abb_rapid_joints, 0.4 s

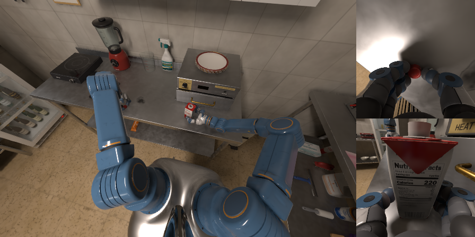R joints 30 80 24 94 73 37 -81, 513 42 43, 30 93 -20, 95 -31 0, 50, tips 0 -38 116, 16 34 117, -15 35 117. L joints 26 63 -30 58 14 51 99, 484 543 23, 0 0 -100, 82 -57 0, 18, tips 0 21 116, 15 -19 118, -15 -19 118. Torso joints 311. Camera 47 16 730, 51 13 -85, 25 -97 0
T_ROB_R: MoveAbsJ [29.5,79.5,24.2,93.8,73.3,37.2,-81.4], vmax, fine, tool0;
T_ROB_R: g_MoveTo 49.8;
T_ROB_R: Set_thumb [0.0,-37.9,115.6];
T_ROB_R: Set_index [15.6,34.4,117.0];
T_ROB_R: Set_middle [-15.1,34.7,116.8];
T_ROB_L: MoveAbsJ [26.3,62.5,-30.5,58.3,14.4,50.6,98.8], vmax, fine, tool0;
T_ROB_L: g_MoveTo 18.1;
T_ROB_L: Set_thumb [0.0,21.5,116.2];
T_ROB_L: Set_index [15.3,-19.1,118.2];
T_ROB_L: Set_middle [-15.3,-19.5,118.2];
Set_torso [311.0];

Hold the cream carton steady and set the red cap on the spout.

T_ROB_R: MoveAbsJ [29.5,79.6,24.2,93.8,73.3,37.1,-81.4], vmax, fine, tool0;
T_ROB_R: g_MoveTo 34.9;
T_ROB_R: Set_thumb [0.0,-28.6,113.9];
T_ROB_R: Set_index [16.2,27.4,115.6];
T_ROB_R: Set_middle [-15.6,27.6,114.9];
T_ROB_L: MoveAbsJ [26.3,62.7,-30.5,58.2,14.4,50.6,98.9], vmax, fine, tool0;
T_ROB_L: g_MoveTo 1.4;
T_ROB_L: Set_thumb [0.0,17.7,114.0];
T_ROB_L: Set_index [15.4,-15.5,116.0];
T_ROB_L: Set_middle [-15.4,-15.9,116.0];
